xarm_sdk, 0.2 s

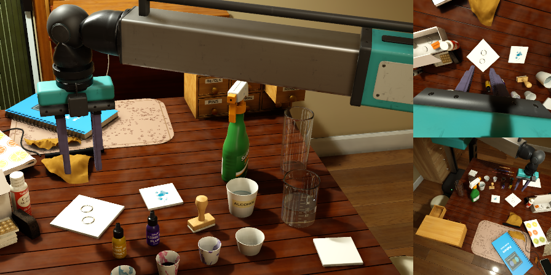R 420 783 137, 0 0 -100, 6 -100 0, 45. Camera -578 764 750, 85 -18 -49, -20 -98 2
arm.set_servo_cartesian([420.0, 783.2, 137.4, -180.0, 0.0, 3.6])
arm.set_gripper_position(298)

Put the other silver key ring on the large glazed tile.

finish()
